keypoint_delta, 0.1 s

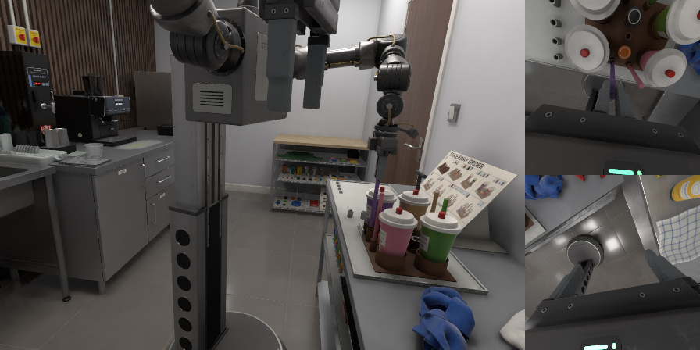R 39 2 320, 0 100 0, -40 0 -92, 110. L 374 222 859, 0 100 0, -15 0 -99, 11. Base. Camera 463, 1 27 96, 100 -5 0

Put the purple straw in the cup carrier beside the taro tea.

R500500500 L500510500501501505500501496 B500500500
